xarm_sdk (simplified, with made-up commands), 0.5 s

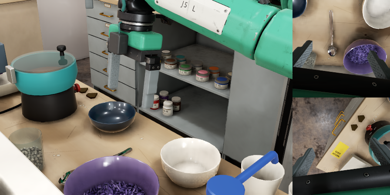R 576 53 267, 0 0 -100, 0 100 0, 110. L 438 458 170, 10 12 -99, -63 77 3, 110. Camera 379 1061 458, 4 -89 -45, -100 -4 0
right.set_servo_cartesian([576.1, 53.1, 266.7, -179.9, -0.1, -180.0])
right.set_gripper_position(850)
left.set_servo_cartesian([438.2, 457.8, 170.1, 178.1, 9.0, -141.1])
left.set_gripper_position(850)

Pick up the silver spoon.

right.set_servo_cartesian([575.9, 53.0, 266.7, -180.0, -0.1, -179.9])
left.set_servo_cartesian([454.7, 437.6, 146.5, 179.6, 12.9, -133.3])
